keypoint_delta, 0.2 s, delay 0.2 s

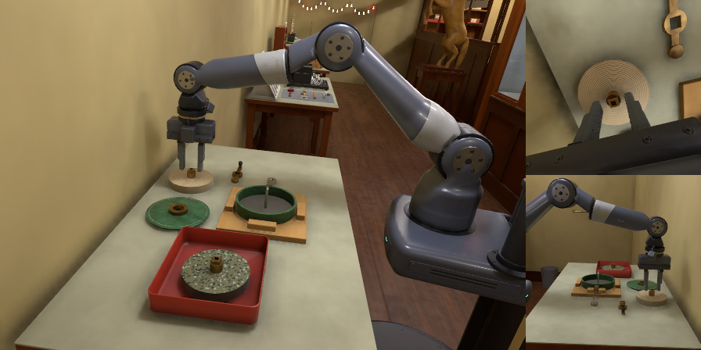R -155 387 881, -1 100 0, 100 1 -7, 36. Base. Camera 440, 3 41 91, 100 -8 0

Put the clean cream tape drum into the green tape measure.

R501517500499500500499500500
